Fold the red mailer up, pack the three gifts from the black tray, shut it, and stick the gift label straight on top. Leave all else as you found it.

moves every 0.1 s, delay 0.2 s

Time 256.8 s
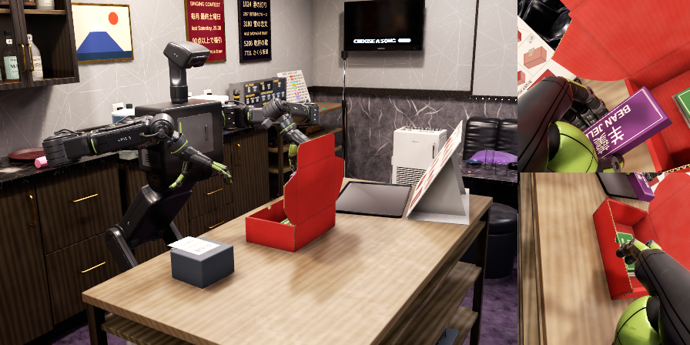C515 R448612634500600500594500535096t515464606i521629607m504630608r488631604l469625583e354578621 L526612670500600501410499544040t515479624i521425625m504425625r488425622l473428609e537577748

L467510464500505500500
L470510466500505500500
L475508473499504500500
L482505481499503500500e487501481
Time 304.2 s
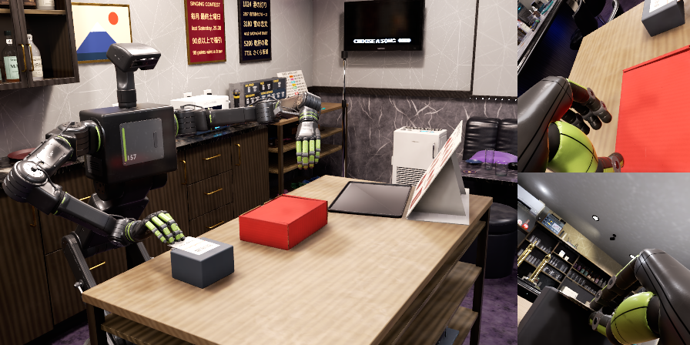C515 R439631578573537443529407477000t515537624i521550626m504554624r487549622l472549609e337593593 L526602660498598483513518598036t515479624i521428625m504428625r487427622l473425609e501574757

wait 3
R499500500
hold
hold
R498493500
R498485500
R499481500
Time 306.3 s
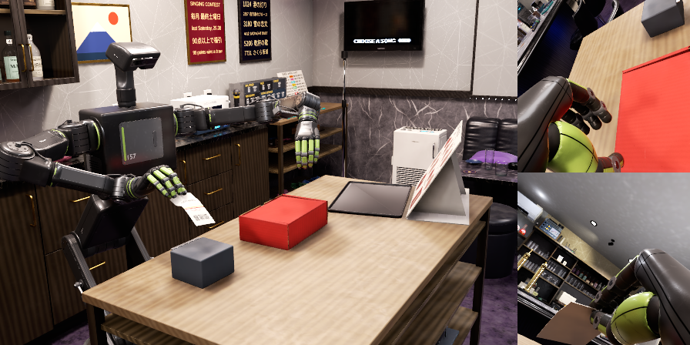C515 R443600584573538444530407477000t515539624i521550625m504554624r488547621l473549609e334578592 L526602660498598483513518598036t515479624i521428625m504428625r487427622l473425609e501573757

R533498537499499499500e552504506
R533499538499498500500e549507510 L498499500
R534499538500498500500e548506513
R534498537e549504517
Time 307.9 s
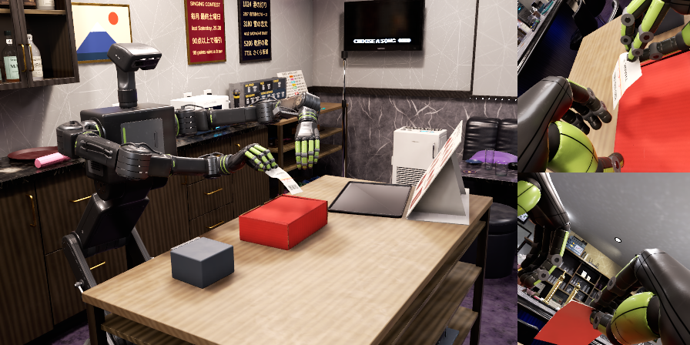C515 R504599643578538450532407480000t515539624i521550625m504553625r488547621l473549609e404588620 L526602660497598482513518598036t515479624i521428625m504428625r487427622l473425609e501574757

hold
R498498500
hold
hold
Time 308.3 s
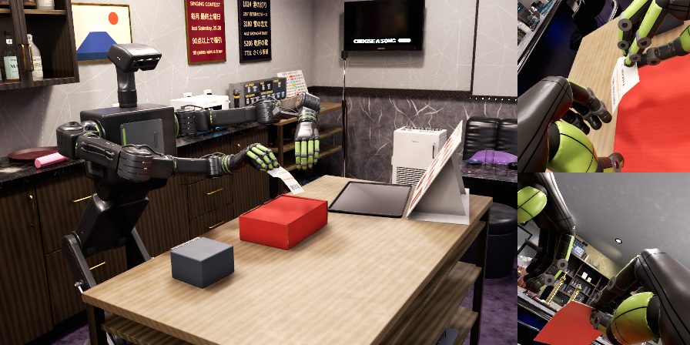C515 R504599643578537450531407480000t515539624i521550625m504553625r488547621l473549609e404589620 L525603660497598483513518598036t515479624i521428625m504428625r487427622l473425609e501574757

L498498500
R498498499
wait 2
Rt501504499m500498499
hold
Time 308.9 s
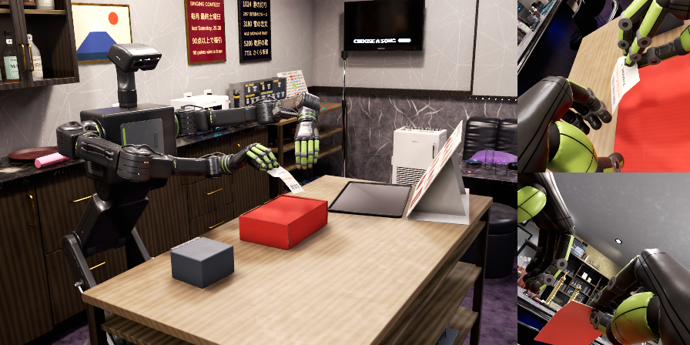C515 R504599643578537450531407480000t515539624i521550625m504553625r488547621l473549609e404589620 L525602660497598483513518598036t515479624i521428625m504428625r487427622l473425609e501574757

R498503501502501499500e500510503
R497511502504502498500e500523506
R497519502506503496500e500532510 L498499500
R497523502508504495500e499538514
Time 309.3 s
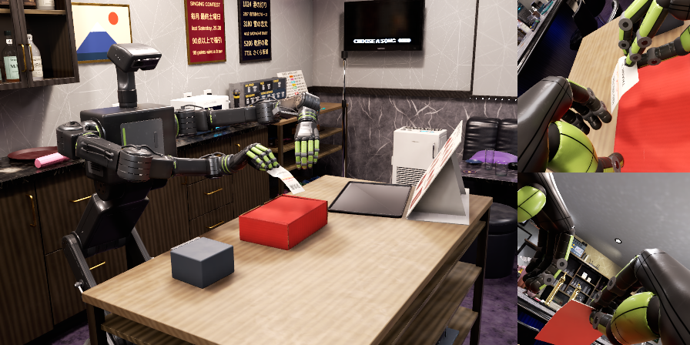C515 R504600644578537450530407478000t515538624i521550625m504553624r488547621l473549609e404594621 L525602660497598482513518598036t515479624i521428625m504428625r487427622l473425609e501574757

R498521502508504496500e498535515
R498519502505502497500e497529513
R497515501503501499500e495522508
R496512501502501503500e495516505
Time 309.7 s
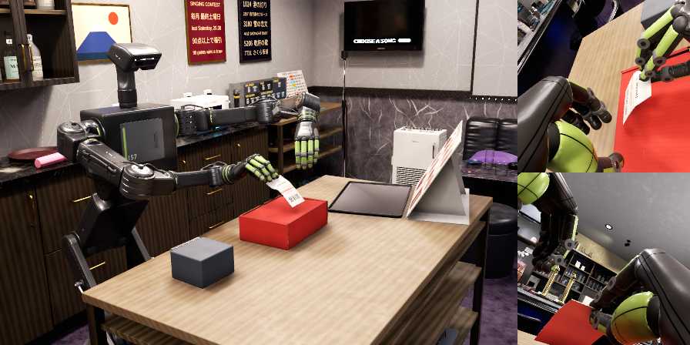C515 R504609644578538450524409468000t515539624i521550625m504553624r488547621l473549609e403605625 L525602660497598482513518598036t515479624i521428625m504428625r487427622l473425609e501574757

R495511502503500505500e495514504
R495510502504500506500e495512503
R495510502504500507500
R495509502503500506500
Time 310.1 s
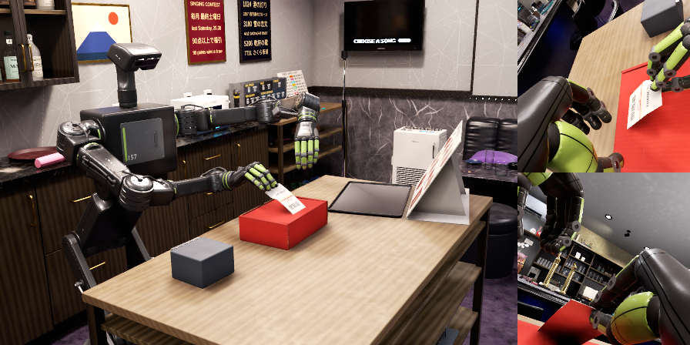C515 R503616645576543451526411463000t515538624i521550625m504553624r488547621l473549609e401613628 L525602660497598483513518598036t515479624i521428625m504428625r487427622l473425609e501574757

R495509502503500506500
R495508502504500506500
R496506501503500504500
R497502501
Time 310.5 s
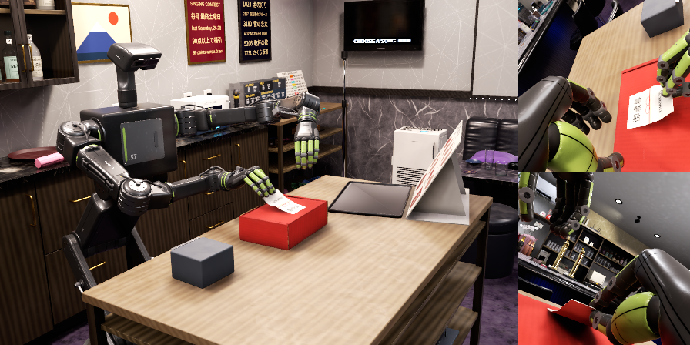C515 R501622646571554454536417458000t515538624i521550625m504553624r488547621l473549609e399616628 L525602660497598483513518598036t515479624i521428625m504428625r487427622l473425609e501574757

hold
hold
L497504491502503499500
L495511480505506499500
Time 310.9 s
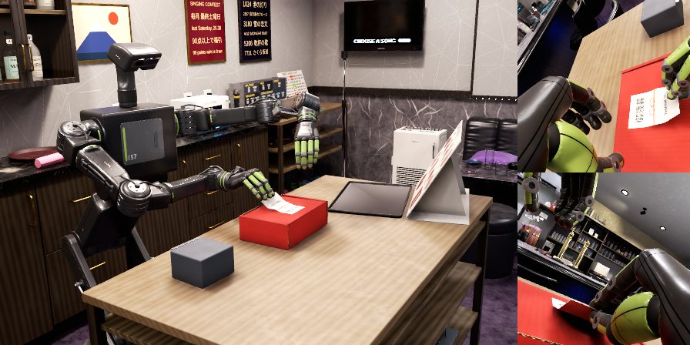C515 R500623647570556455538418456000t515538624i521550625m504553624r488547621l473549609e399617628 L525602660497598483513518598036t515479624i521428625m504428625r487427622l473425609e501574757

L494518470507509498500
L494522464508511498500
L493524464508511498500
L491524468507509498500
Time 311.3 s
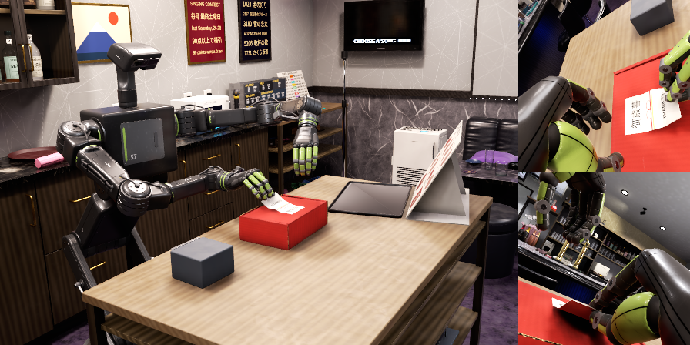C515 R500623647570556455538418456000t515538624i521550625m504553624r488547621l473549609e399617628 L524609651498600490523510597036t515479624i521428625m504428625r487427622l473425609e502574741

L491523477505506498500
L491521484
L492519490501501499500
L492516493
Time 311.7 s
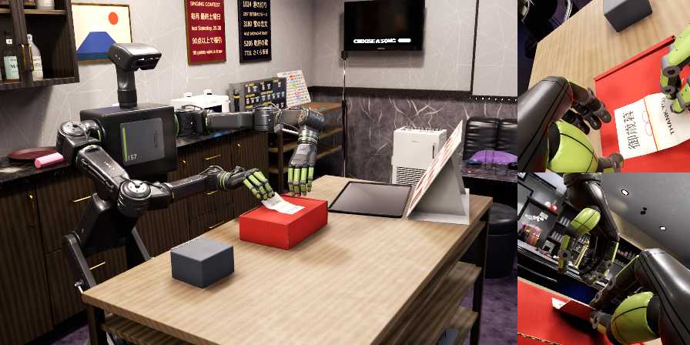C515 R500623647570556455538418456000t515538624i521550625m504553624r488547621l473549609e399617628 L520619638500600500535500594036t515479624i521428625m504428625r487427622l473425609e499578727

L494514496e500504497
L497512499
L498509501
Rt500503499i500498499m500499499 L498509501
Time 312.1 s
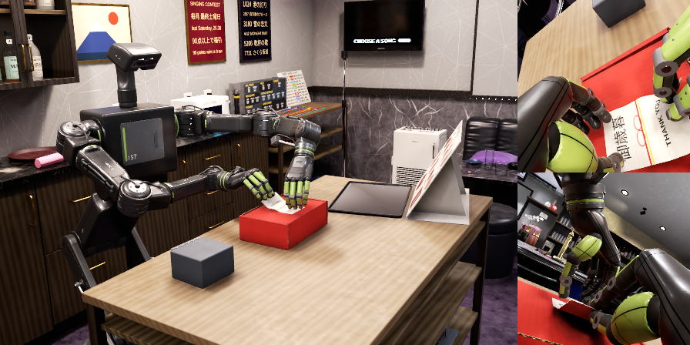C515 R500623647570556455538418456000t515538624i521550625m504553624r488547621l473549609e399617628 L518627636500600500535499594036t515479624i521428625m504428625r487427622l473425609e499580725

Rt500501500i500499500m500499500 L498509501
Rt500499500i500501500m500501500r500501500l500501500
Rt500497500i500503500m500504500r500504500l500504500 Lm499500501
Rt500495500i500505500m500506500r500506500l499505500 Li500499501
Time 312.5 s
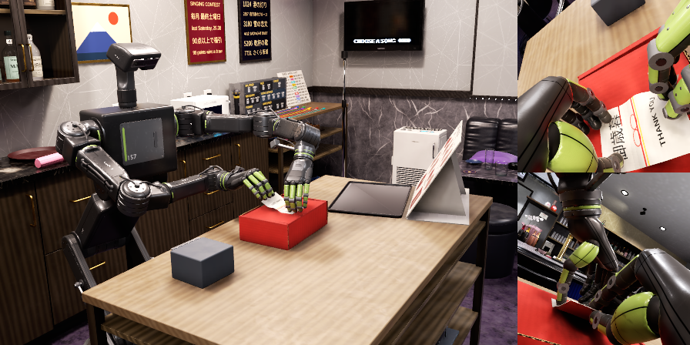C515 R500623647570556455538418456000t515538624i521550625m504553624r488547621l473549609e399617628 L518628636501600499535501594036t515479624i521428625m504428625r487427622l473425609e499581726

Rt500488500i500516501m500511501r500513500l499519501 Lm499499501
Rt500487500l500516500 Lt500499501
Rt500488500i500510500r500509500l501511500 Li501498501
Rt501492499r500507500l501504499 Li501497501
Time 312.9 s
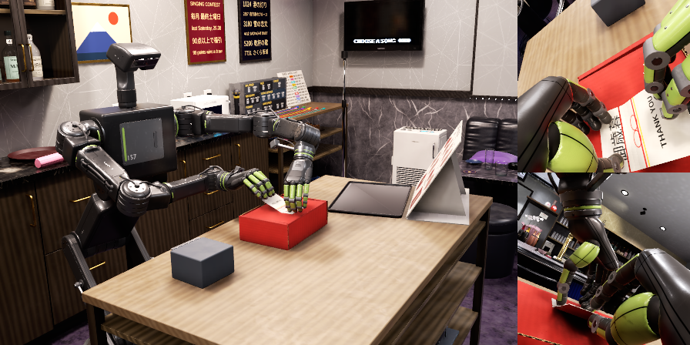C515 R500623647570556455538418456016t515530624i521560626m504561625r488556621l471561610e399617628 L518628636500600499535501594036t515480624i521429625m504429625r487427622l473425609e499581725

Ri500500499m500501500 Lt500499500
R498498501500500501500t501498500 Lt500499500m500498500
R498498500502500503500t500505501 Li500497500
R498499500504500505500t500508501 Lt500499500
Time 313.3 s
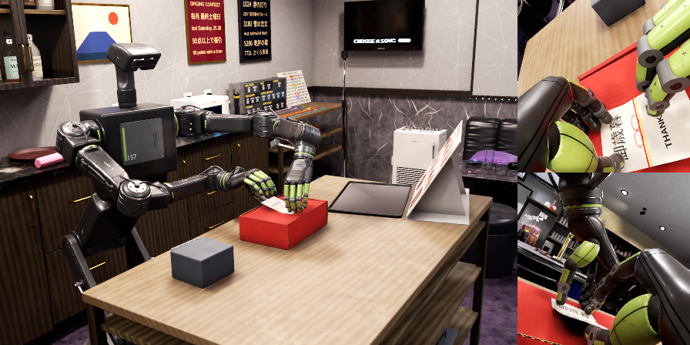C515 R500623647570556455538418456030t515521624i521566626m504565625r488565621l472568609e399617628 L518628636500600499535501594035t515479625i521429626m504428625r487427622l473425609e499581725

R497499500505500508500e503494499 Li500497500
R496498501506500511500e506487497 Lm501499501
R495496503506500511500e507483496
R492497504506500511500e506486497
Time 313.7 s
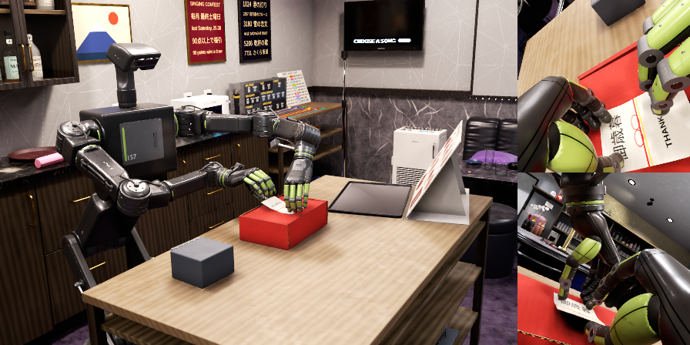C515 R499623647565563458544424452024t515527624i521565625m504565625r488566621l472568609e400616628 L518628636501600499535500594036t515478625i521428625m504427625r487427622l473425609e499581725

R490497505505500509500e504487496 Li500497501
R488496505504500508500t500494500i500506500m500506500r500507500l500506500e504485495 Lm500500501
R486495505503500506500t500486500i500514500m500514500r500512501l500514500e502489496
R483494504502501503500r500512500e499496496 Lt499499499
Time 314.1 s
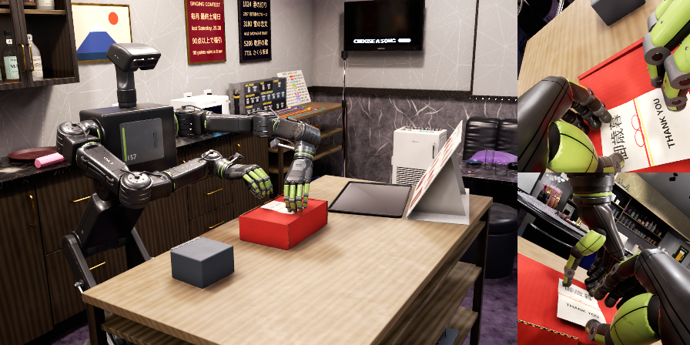C515 R496623650555576465554436446022t515528624i521565625m504565625r488566621l472568609e402609626 L518628636501600499535500594036t515479625i521428625m504427625r487427622l473425609e499581725

R478490504500501500500r500508500e496499494
R473488504499500498500r500504500e494499491 Li500496500
R474488503498500497500
R479491502498500497500
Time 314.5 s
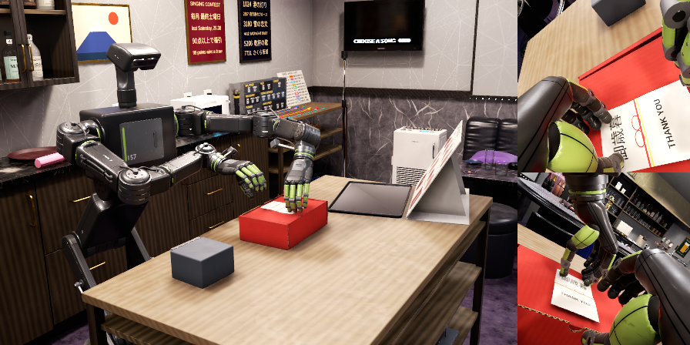C515 R488620652551580467557440444049t515515625i521579625m504579625r488578621l472582609e401607624 L518628636501600499535501594035t515479624i521429626m504428625r487427622l473425609e499581725

R489495501
Lt500500501m500498501
R499499500
hold
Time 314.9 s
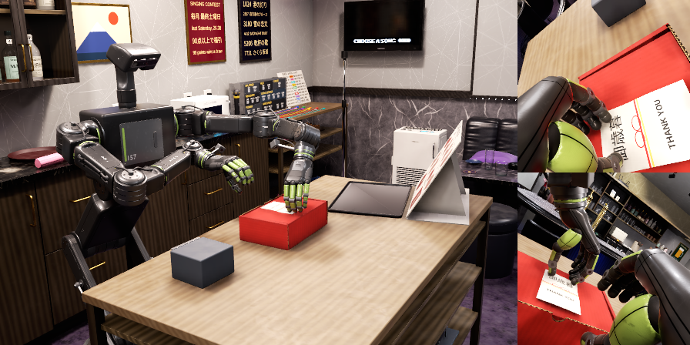C515 R480616654554577465555437445050t515514624i521579625m504579625r488580622l472582609e399606621 L518628636501600498535501594035t515478624i521428625m504428625r487427622l473425609e499581726

R499499499t500506500i500495500m500495500r500495500l500494500 L499507502t500501501
R496500494500498501500 L500501501
R492500489500495502500t500506500i500495500m500495500r500495500 L500494502
R488500484500493502500t500505500i500495500m500495500r500495500l500494500 L492491506t501502500i500500501
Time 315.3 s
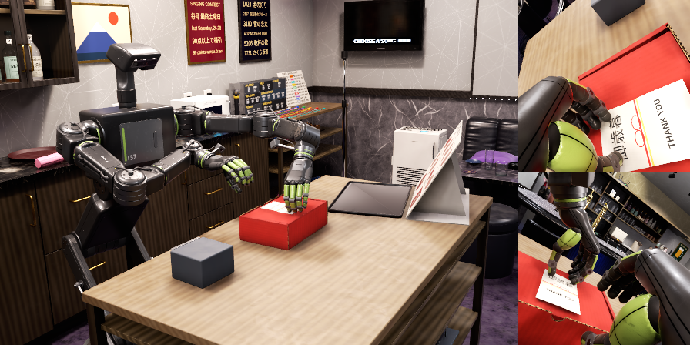C515 R480616653553577465555437445046t515516625i521577625m504577625r488578622l472579609e399606621 L518628636501600499535500594035t515477625i521426625m504427625r487427622l473425609e499581725

R485500481500491503500i500495500m500495500r500495500l500494500 L481491510i500502500m500501500
R482500477500489504500t500504500i500495500m500495500r500495500e466490468 L476495513t500500499i500503499m500501499
R480500474500488505500t500504500i500495500m500495500r500495500l500495500 L478499513i500503499
R479501471500488506500t500505500i500495500m500495500r500495500l500495500 L485504509i500501500
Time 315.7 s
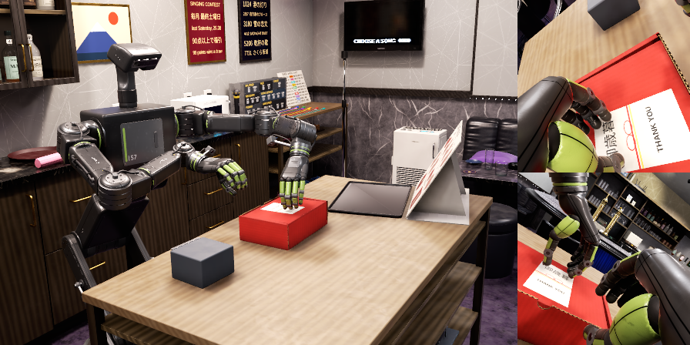C515 R475617646554580472564440452034t515522625i521571625m504570625r488571622l472572609e390606612 L513626639501600500535500594038t515479625i521426626m504427626r487427622l473425609e500580730

R480502471500487506500t499505500i500495500m500495500r500495500l500495500 L492508504e501501506
R480501472500487505500t499505500i500495500m500495500r500495500l500495500 L496508501
R480501473500487505500t500505500i500495500m500495500r500495500l500495500 L497505501
R480501472500488505500t500505500i500495500m500495500r500495500l500495500 L497497502
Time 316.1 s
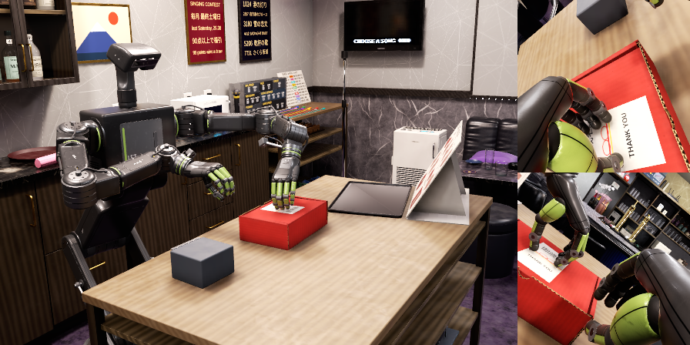C515 R466618635551584482577446466022t515527625i521565625m504565625r488565622l472566609e371601599 L508628642500600500535500594036t515479624i521428625m504427625r487427622l473425609e501580736

R480501472499488505500t500505500i500495500m500495500r500494500l500495500e455480488 L494490504
R480502473500487506500t500505500i500495500m500495500r500494500l500495500e458476491 L487488507
R481501473500487506500t500505500i500495500m500494500r500494500l501495500e461477494 L481493511
R482500476500489505500t500505500i500495500m500494500r500494500l501495500e468478497 L483501510
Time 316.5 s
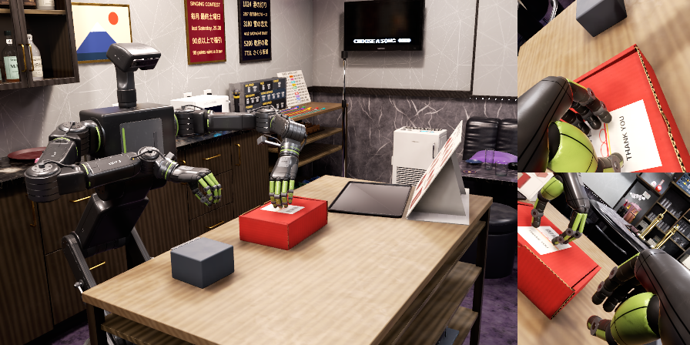C515 R457619623547588490586452482010t515533625i521559625m504558626r488559622l472560609e350594593 L506626643500600500535500594036t515479624i521428625m504427625r487427622l473425609e501579737

R484501479500490504500t500505500i500495500m500494500r500495500l500495500 L490506506
R488501483500492503500t500506500i500495500l500497500 L495510504
R492500487500494502500t500502499i500498499m500499499 L498510502
R495499494t500507498i499495499m500498499 L499507501
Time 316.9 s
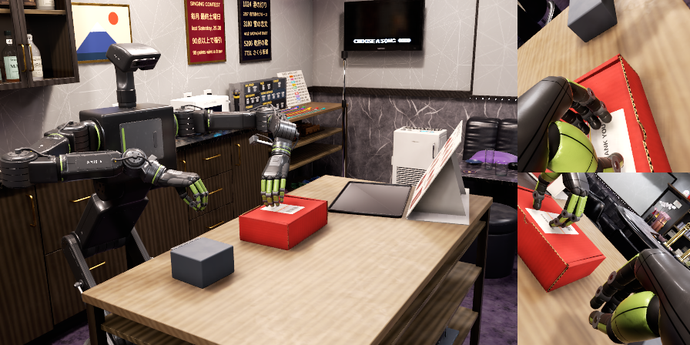C515 R449620614542591498591458496000t515539625i521553626m504551626r488552622l472554609e335584592 L501627647500600500535500594036t515479624i521428625m504427625r487427622l473425609e502579742

R498499499
Rt501507498
Rt501504499i500497499
Rt501503499m501500500
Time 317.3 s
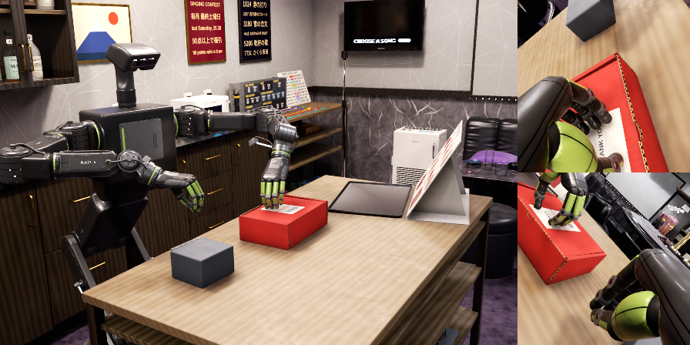C515 R447619611541591500591459500000t515542624i521552626m504550625r488551622l472553609e332581592 L500629647500600499535501594035t515478624i521429625m504427625r487427622l473425609e502580743

Lm500500501
R500500501 Lt500500501i500498501
R501500502
Rt501505499i500498499
Li500497500
Lt501501500
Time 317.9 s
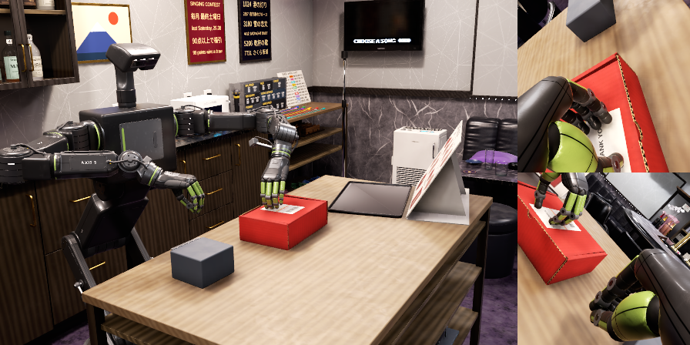C515 R447620612541591500591459500000t515541625i521550626m505550625r488551622l472553609e333581592 L500629647500600499535501594035t515478625i521429626m504428625r487427622l473425609e502580743

Rt501504499i500501500
Ri500501500 Li500498500
Rt500503499
L499501502
L499492502
L497484502500498500500t500494500i500504500m500505500r500506500l500504500
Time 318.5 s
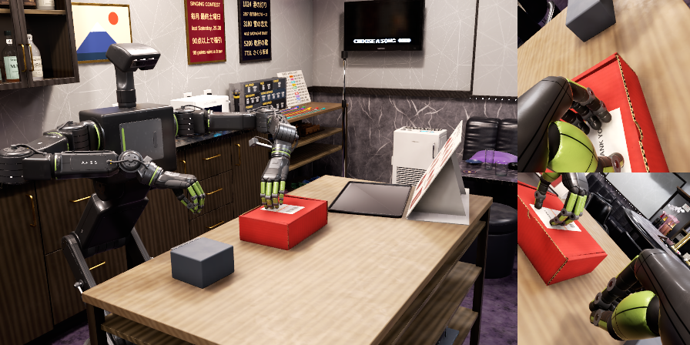C515 R448620612541591500591459500000t514540625i521549625m505550625r488551622l472553609e333581592 L500629647500600499535500594036t515478625i521427625m504428625r487427622l473425609e502580743

L492481501498494500500i500505500m500506500
L486486501498490499500t499494500i500505500m500506500r500506500l500504500e500489508
L482493502497486498500t500494500i500505500m500506500r500506500l500505500e499487512
L479497502496484498500t500495500i500505500m500506500r500506500l500505500e499491512
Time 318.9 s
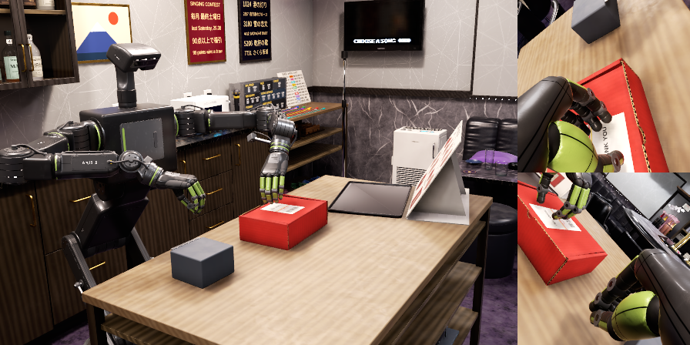C515 R448620611541591500591459499000t514540625i521549625m505550625r488551622l472553609e333581592 L499624647500600499532501595029t515475625i521429625m504431626r487431622l473428609e502578744

L476499503497483499500t500495500i500505500m500506500r500506500l500505500e499494510
L475495501496482499500t500495500i500505500m500506500r500506500l500505500
L476498502496482499500t500495500i500505500m500506500r500506500l500505500
L476497502496482500500t500495500i500506500m500506500r500506500l500505500
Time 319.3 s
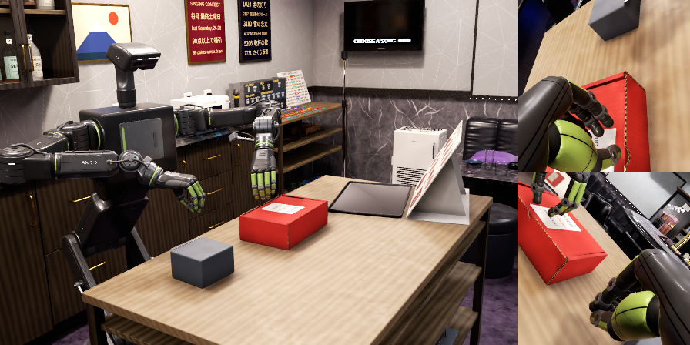C515 R448620612541591500591459500000t514540625i521549625m505550625r488551622l472553609e333581592 L490622648503600495509505599017t515469625i521435626m504438626r487438622l473433609e502573749

L476497502496482500500t500494500i500506500m500506500r500506500l500505500
L475497502496483499500t500494500i500506500m500506500r500505500l500505500
L475498502496483499500t500494500i500506500l500506500
L475498501496482499500i500506499m500502499l500506500e500497477
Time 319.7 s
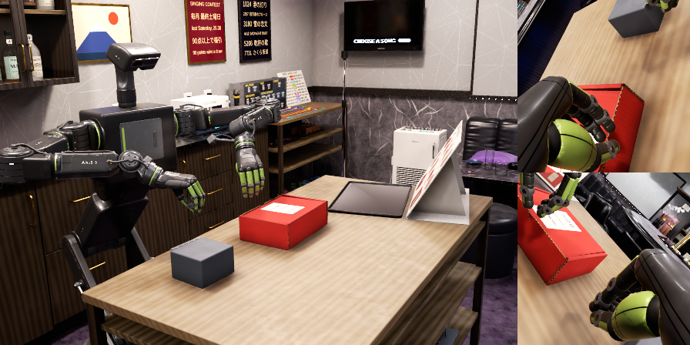C515 R448620612541591500591459500000t514540625i521549625m505550625r488551622l472553609e333581592 L479621649506599490480511597002t515462625i521442626m504446626r487446622l473440609e502572748

Rt500503498 L475497501496482499500t500489496i500506498m500503498
L475497502496482499500t502478490i499511495m500506496
Rt500504499 L475498502496482499500t502478490
Rt501506499 L475498502496483499500t501488496i499507498m501503499
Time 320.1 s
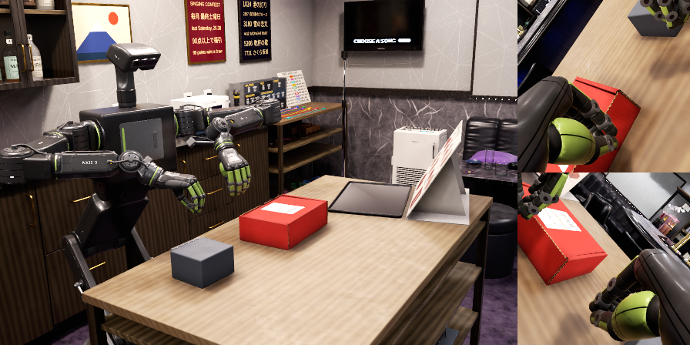C515 R448620612541591500591459500000t514540625i521549625m505550625r488551622l472553609e333581592 L470621650510599486458517589000t515458625i521447625m504450625r487449622l473446610e501571740

L476498502497484499500t501499500i500503499m501500500
Rt501504499 L479498502497485499500t501500499i500502499e488496460
L483498501498488500500t500499499e488492468
Ri501502500 L489498501499492500500e490493478
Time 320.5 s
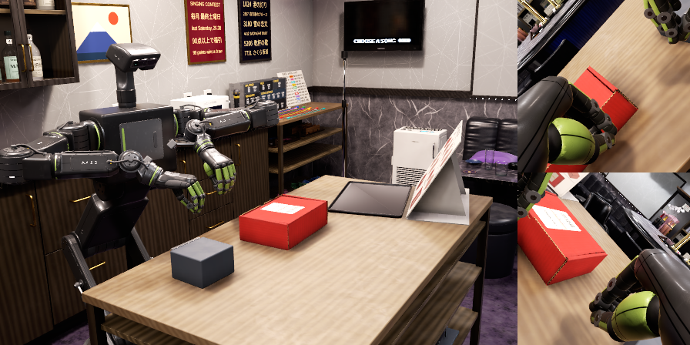C515 R448620611541591500591459500000t514540625i521549625m505550625r488551622l472553609e333581592 L460620651516597484437522574000t515455624i521446626m504450625r487449622l473447609e498571723

L495499502t500497499e494497489
Rt500503499 Lm500501500
L500500502500500500500
hold
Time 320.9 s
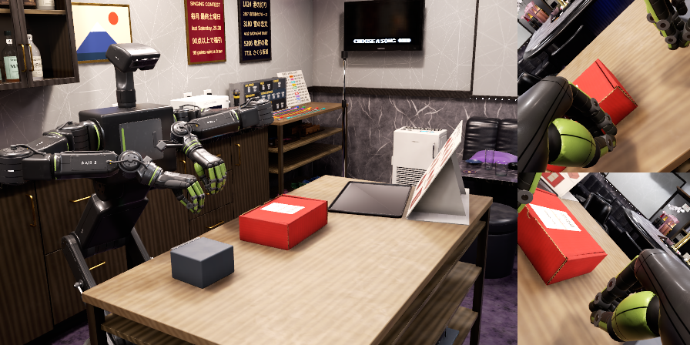C515 R447620611541591500591459500000t514540625i522549625m505550625r488551622l472553609e333581592 L455620651518597484428524565000t515456624i521446625m504450625r487449622l473447609e494568713

L500499501
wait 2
L501499501
L501499502
L501499502
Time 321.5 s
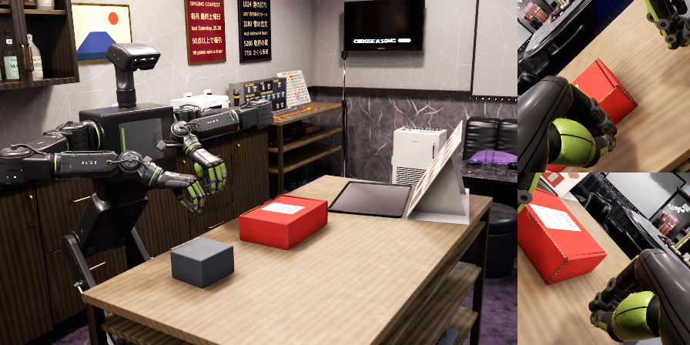C515 R447620611541591500591459499000t514540625i522549625m505550625r488551622l472553609e333581592 L455620651518597484428524565000t515456624i521446625m504450625r487449622l473447609e494569713

Lt500496499i500503499
hold
Ri500501500
hold
hold
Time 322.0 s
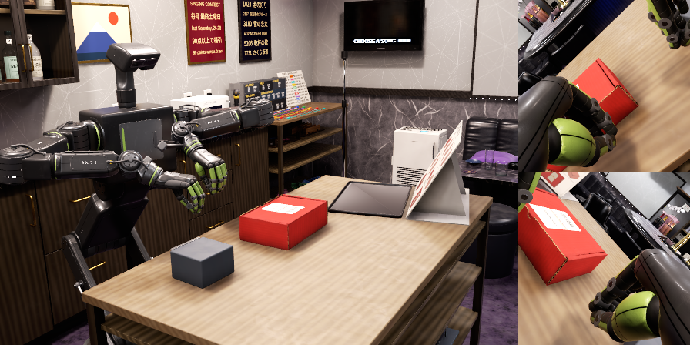C515 R447620611541591500591459499000t514540625i522549625m505550625r488551622l472553609e333581592 L455620652518597484428524565000t515456624i522446625m504450625r487449622l473447609e494569714

Rt501504499
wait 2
B500502499
B500508495
Ri500502500 B499518488
B499530482
Rt501503499 B499541476
B499549471
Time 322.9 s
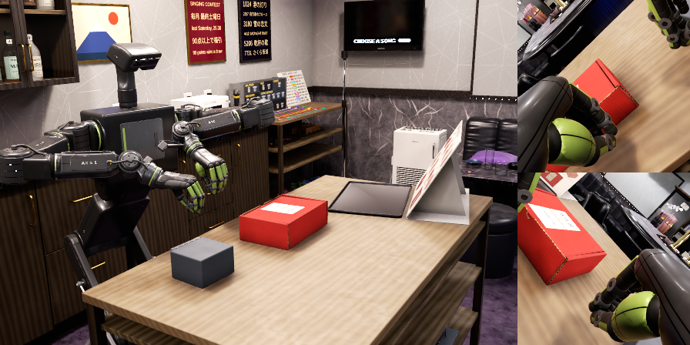C515 R448620612541591499591459498000t514540625i522549625m505550625r488551622l472553609e333581595 L456620652518597484429524567000t515456624i522446625m504450625r487449622l473447609e496569715

B498555466
B499561463
Rt500504499 B499564461
B499565460
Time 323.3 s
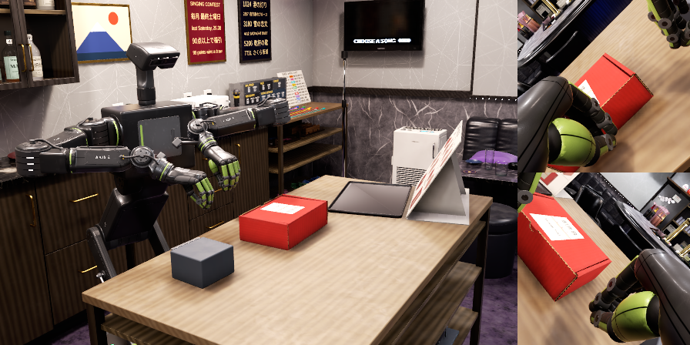C515 R454620622541591496591459490000t514540625i521549625m505550625r488551622l472553609e338581614 L466620661516597482435524572000t515456624i522446625m504450625r487449622l473447609e511569719

B499565460
B499563462
B499557465
B499551468
